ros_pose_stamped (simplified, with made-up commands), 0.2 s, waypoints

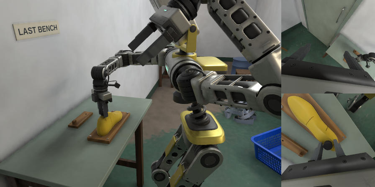R 419 -26 122, 0 0 -100, -67 74 0, 35. L 226 384 502, 74 10 -66, 21 -97 9, 110. Base. Camera 212 865 592, 2 -92 -38, -100 -1 -2
right_pose: {position: {x: 0.4191, y: -0.0264, z: 0.1217}, orientation: {x: -0.360, y: 0.933, z: 0.000, w: 0.000}}
right_gripper: {position: 0.0354}
left_pose: {position: {x: 0.2263, y: 0.3836, z: 0.5019}, orientation: {x: -0.905, y: -0.116, z: -0.410, w: 0.003}}
left_gripper: {position: 0.1100}
base: {forward: 0.0000, left: 0.0000, turn_left: 0.000}

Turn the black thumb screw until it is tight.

right_pose: {position: {x: 0.4191, y: -0.0262, z: 0.1218}, orientation: {x: -0.405, y: 0.914, z: 0.000, w: 0.000}}
right_gripper: {position: 0.0004}
left_pose: {position: {x: 0.2264, y: 0.3836, z: 0.5019}, orientation: {x: -0.905, y: -0.116, z: -0.410, w: 0.003}}
base: {forward: -0.0001, left: 0.0000, turn_left: 0.000}
